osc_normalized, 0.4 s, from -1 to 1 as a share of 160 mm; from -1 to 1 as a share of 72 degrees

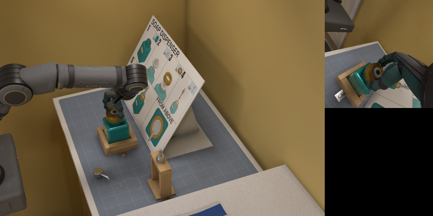R 490 -5 119, -1 0 -100, -27 96 0, 50, tips 12 7 104, 20 70 105, 5 70 105. Base. Camera 230 -1149 1069, 27 73 -63, 94 -35 -1

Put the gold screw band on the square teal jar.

[0.005, 0.003, -0.006, -0.001, 0.000, -0.398, 0.12, 0.000, 0.000, 0.000, 0.000, 0.000, 0.000, 0.000, 0.000, 0.000, 0.000, 0.000, 0.000]
